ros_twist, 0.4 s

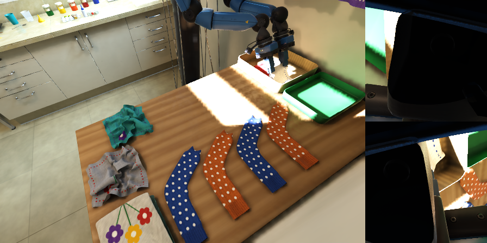R 503 157 68, 55 9 -83, 83 4 55, 2. L 495 250 68, 56 -2 -82, -82 -5 -56, 2. Base. Camera 1005 -514 601, -60 21 -77, 42 90 -8

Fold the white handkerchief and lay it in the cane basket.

right_twist: {linear: {x: -0.034, y: 0.000, z: -0.041}, angular: {x: 0.01, y: -0.05, z: 0.00}}
right_gripper: {position: 0.000}
left_twist: {linear: {x: -0.033, y: -0.001, z: -0.044}, angular: {x: 0.02, y: -0.04, z: 0.00}}
left_gripper: {position: 0.000}
cmd_vel: {linear: {x: 0.000, y: 0.000}, angular: {z: 0.000}}
